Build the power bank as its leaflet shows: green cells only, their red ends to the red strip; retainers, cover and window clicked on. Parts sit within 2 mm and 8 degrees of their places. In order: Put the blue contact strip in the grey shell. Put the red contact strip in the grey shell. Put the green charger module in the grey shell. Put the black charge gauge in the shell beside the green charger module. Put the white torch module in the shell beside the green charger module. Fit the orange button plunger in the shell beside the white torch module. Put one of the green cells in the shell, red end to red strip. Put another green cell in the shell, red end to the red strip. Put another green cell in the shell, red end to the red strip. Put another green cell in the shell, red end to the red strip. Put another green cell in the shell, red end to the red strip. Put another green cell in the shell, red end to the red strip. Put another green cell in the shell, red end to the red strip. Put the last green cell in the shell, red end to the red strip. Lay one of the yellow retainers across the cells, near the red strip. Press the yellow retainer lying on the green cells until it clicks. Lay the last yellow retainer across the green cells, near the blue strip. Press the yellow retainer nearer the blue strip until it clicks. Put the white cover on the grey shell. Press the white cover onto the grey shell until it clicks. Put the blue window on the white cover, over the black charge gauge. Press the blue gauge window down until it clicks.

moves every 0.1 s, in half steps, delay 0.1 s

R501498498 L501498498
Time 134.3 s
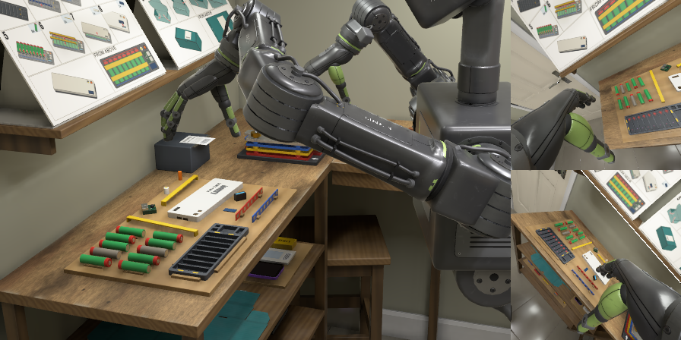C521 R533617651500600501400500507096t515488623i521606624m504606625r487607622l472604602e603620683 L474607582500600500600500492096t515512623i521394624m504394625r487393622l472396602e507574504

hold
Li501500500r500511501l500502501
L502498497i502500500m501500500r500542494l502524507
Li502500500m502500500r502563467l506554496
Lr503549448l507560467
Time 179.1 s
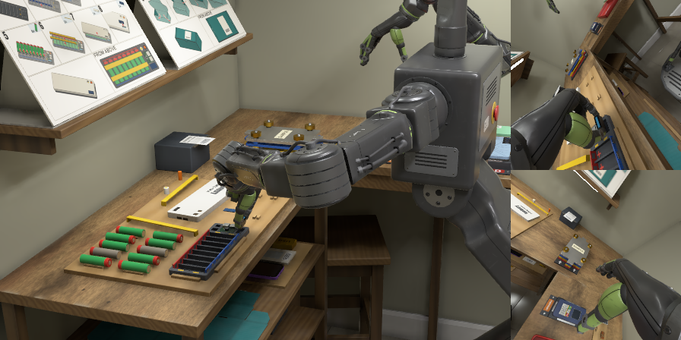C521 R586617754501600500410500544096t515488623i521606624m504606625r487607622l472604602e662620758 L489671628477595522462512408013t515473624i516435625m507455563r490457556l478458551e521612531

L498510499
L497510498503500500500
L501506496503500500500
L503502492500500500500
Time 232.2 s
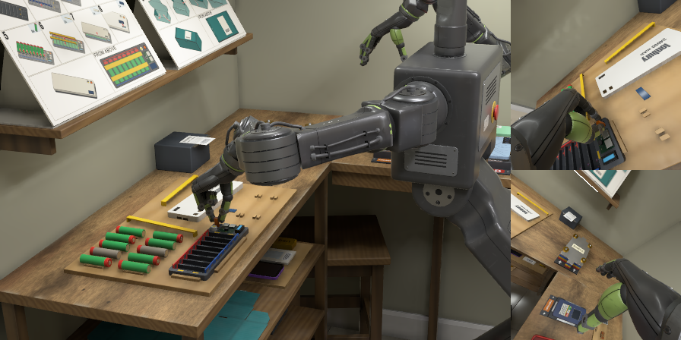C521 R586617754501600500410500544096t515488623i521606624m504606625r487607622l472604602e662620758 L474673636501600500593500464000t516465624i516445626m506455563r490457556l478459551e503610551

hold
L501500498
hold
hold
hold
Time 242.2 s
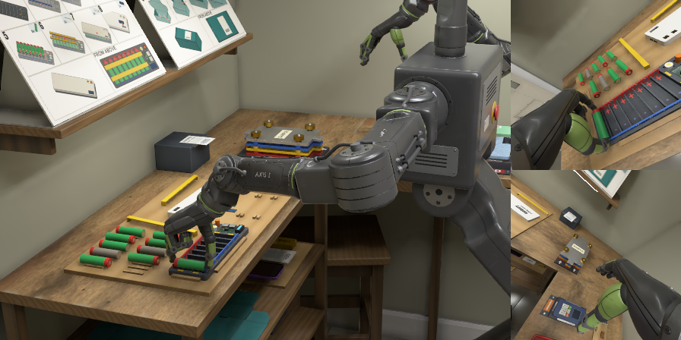C521 R586617754500600500410500544096t515488623i521606624m504606625r487607622l472604602e662620758 L463674586497600501593503465041t515492624i515417625m507455562r490457556l478458551e537609522

Lt500503500i501497500
Lt500504500i500496500
Li500497500
Li500497500m500500501r500500501
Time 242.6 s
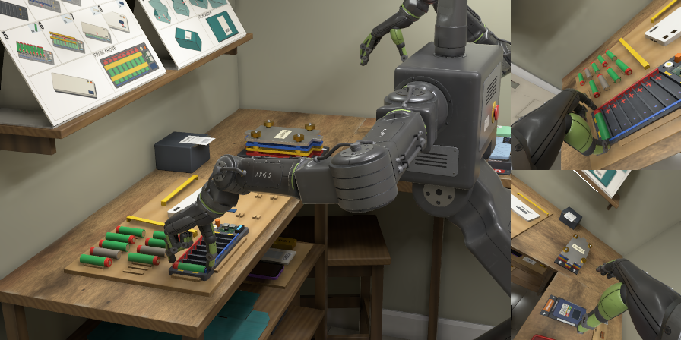C521 R586617754500600500410500544096t515488623i521606624m504606625r487607622l472604602e662620758 L463674586497600501593503464046t515495624i515414625m507455562r490457556l478458551e538609522

Lt500499500m500501505r500501502l500500503
L499496502t499500500i500498500m500501506r500502506l501502505
L493488502t500500501m500500506r500501504l501503504
L484480505t500501500m500500506r500503504l501502504
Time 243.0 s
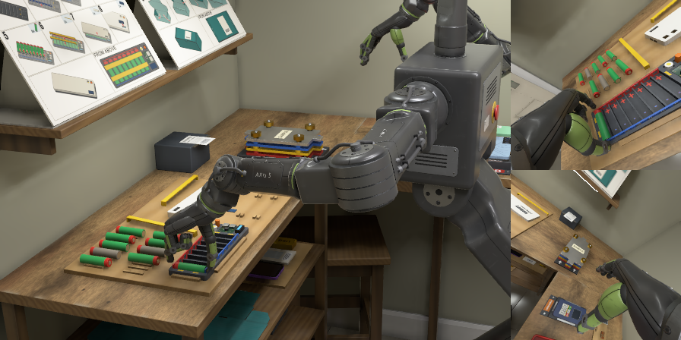C521 R586617754501600500410500544096t515488623i521606624m504606625r487607622l472604602e662620758 L463673586497600501593503465048t515496624i515411625m507456567r490458559l478459554e538609522

L458482513m500501505r500502504l500501503
L430490520m500501504l500500502
L405498526500502497500l500500502
Re500500500 L390500530t500499500r500499501e415494559
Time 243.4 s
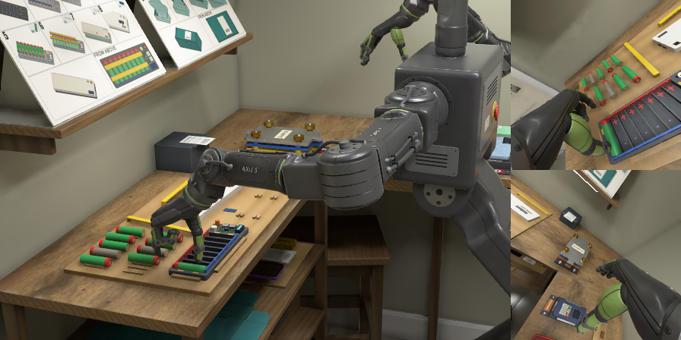C521 R586617754500600500410500544096t515488623i521606624m504606625r487607622l472604602e662620758 L455670589497600501593503465049t515497624i515410625m507457573r490461564l479461558e531609525

L386500531r500499501e414492568
L386498531r500499501e422494574
L394502528e426502577
L403502525499500502500e436504577
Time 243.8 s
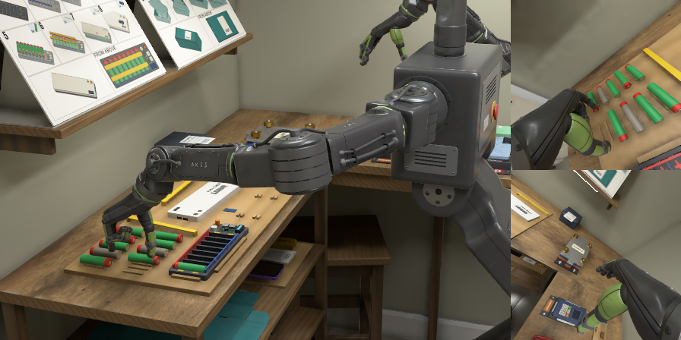C521 R586617754501600500410500544096t515488623i521606624m504606625r487607622l472604602e662620758 L431670595499600501593501464048t515497624i515410625m507457574r490460565l479461560e513608539

L431504518
L459504511
L483504502500500500500
hold
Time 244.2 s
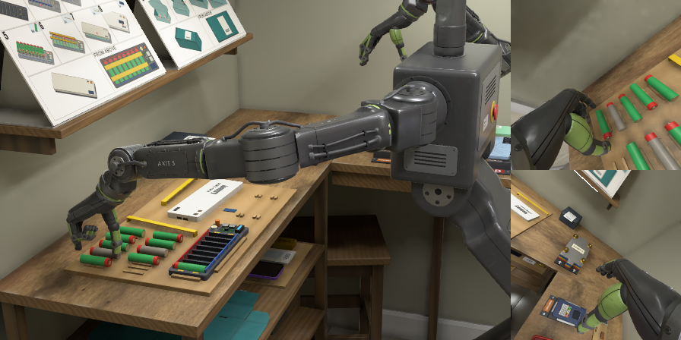C521 R585617754501600500410500544096t515488623i521606624m504606625r487607622l472604602e662620758 L415671600499600500593501463048t515497624i515410625m507457574r490460566l479461560e503609552

hold
hold
hold
hold
